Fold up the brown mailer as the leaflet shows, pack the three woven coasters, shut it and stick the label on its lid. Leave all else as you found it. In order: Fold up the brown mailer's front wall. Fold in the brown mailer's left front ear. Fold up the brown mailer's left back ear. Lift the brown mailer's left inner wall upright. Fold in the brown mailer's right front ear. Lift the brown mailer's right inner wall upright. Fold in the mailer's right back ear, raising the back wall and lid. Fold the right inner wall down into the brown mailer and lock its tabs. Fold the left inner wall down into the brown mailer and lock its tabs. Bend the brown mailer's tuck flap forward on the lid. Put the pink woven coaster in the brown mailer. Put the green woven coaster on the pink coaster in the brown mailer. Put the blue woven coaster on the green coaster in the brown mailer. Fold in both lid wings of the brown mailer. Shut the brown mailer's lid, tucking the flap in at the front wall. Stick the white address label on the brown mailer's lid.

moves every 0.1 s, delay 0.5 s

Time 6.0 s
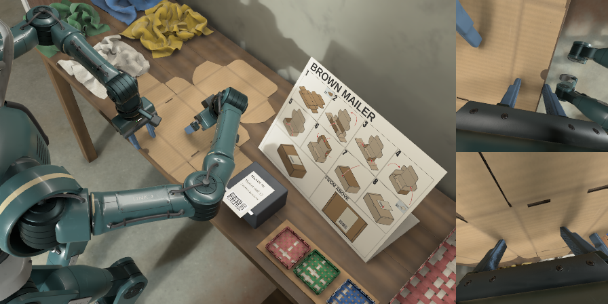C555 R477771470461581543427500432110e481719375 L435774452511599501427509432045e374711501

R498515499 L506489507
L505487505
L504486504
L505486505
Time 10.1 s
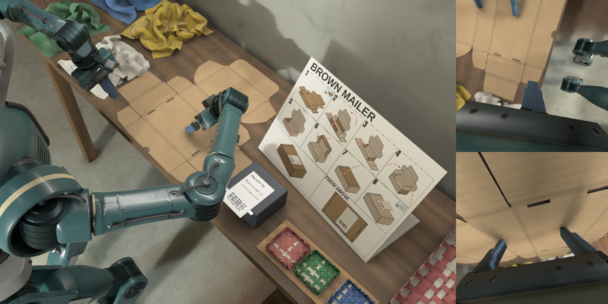C555 R477771470461581543426500433109e482719375 L416749472529596499431520431000e338702515

L514509491501500503540
L528516480503501507540
L535520475504501509540
L534520476503501508540e557501480
L533521476503501508540
L531523477503501508540
L522531484502501506540
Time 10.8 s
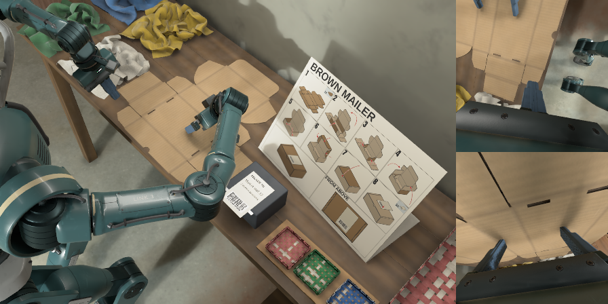C555 R477771470461581543426500433109e482719375 L418751471528596499431520431003e342702514

L513538492501501503532
L505532498
L502519500
L501508501
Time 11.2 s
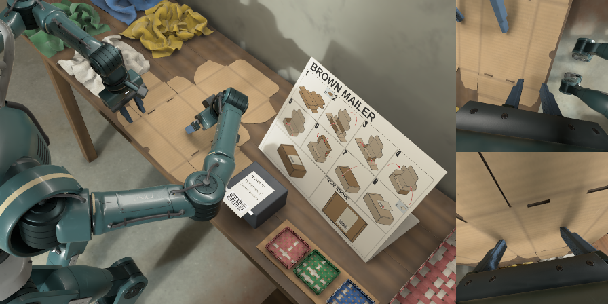C555 R477771470461581543426500433109e482719375 L432759461515599504427514433039e367703506

hold
hold
L504503505
L507502508
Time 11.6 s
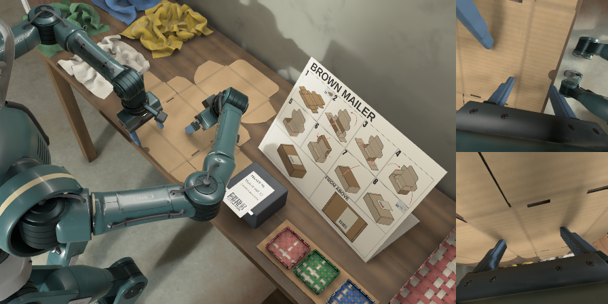C555 R477771470461581543426500433109e482719375 L439772456509599506426511434075e376710500

L508500509
L506498507
L506493507
L507489507
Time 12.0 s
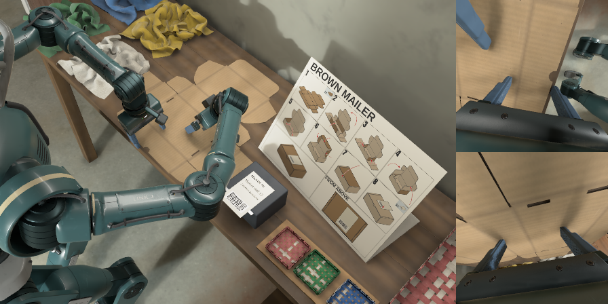C555 R477771470461581543426500433109e481719375 L439773456509599506426511434080e376711500

L508486507
L509485508
L511483510e500486501
L513482512
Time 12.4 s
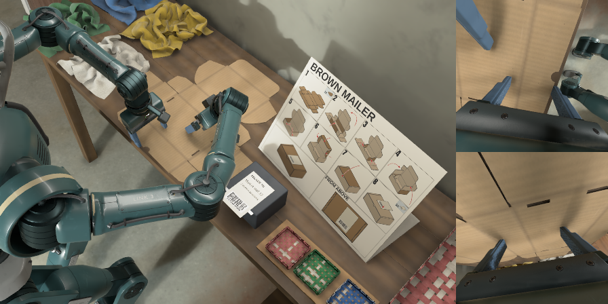C555 R477771470461581543426500433109e481719375 L440773457508600505425509434082e376711499

L515484514
L512487511
L513489512
L513492512
